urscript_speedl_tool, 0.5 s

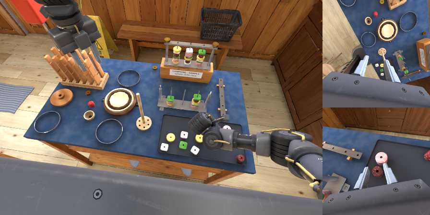R 295 710 328, 66 71 25, 36 0 -93, 40. L -227 335 378, 0 100 0, 71 0 70, 44. Base. Head 7 58. Camera 756, 0 85 53, 100 0 0

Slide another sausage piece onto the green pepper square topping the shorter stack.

speedl(in_tool([-0.022, -0.001, 0.024, 0.00, 0.00, -0.01]), a=5) # right
rq_move(197) # right
speedl(in_tool([0.000, 0.000, 0.000, 0.00, 0.00, 0.00]), a=5) # left
rq_move(152) # left
set_base([0.000, 0.000, 0.000])
set_head([0.00, 0.00])
